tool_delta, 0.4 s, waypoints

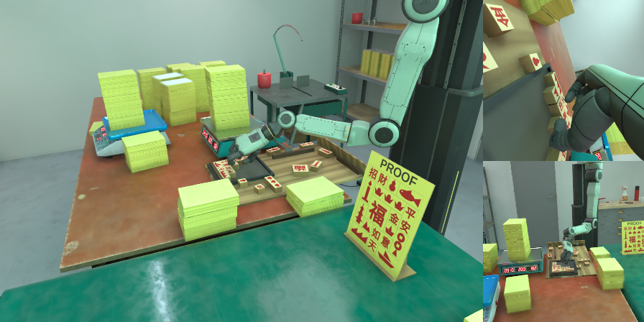R -40 607 1215, -47 81 35, -80 -22 -56, 22, tips 22 28 129, 22 85 131, 8 53 89, -13 49 80. Base. Camera 1439, -2 44 90, 100 4 0

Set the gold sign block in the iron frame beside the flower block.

R561512463478518444501t500500500i500500500m500500500r500500500
